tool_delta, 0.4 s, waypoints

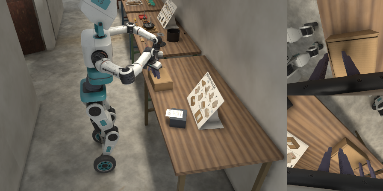R 92 1013 1607, 24 93 29, -71 -4 70, 22. L 65 1120 1885, -15 97 -17, 97 18 17, 45. Base. Camera 2039, -1 60 80, 100 1 0

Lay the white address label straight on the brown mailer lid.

R500500500500500500500 L499496470499500500501 B500500500
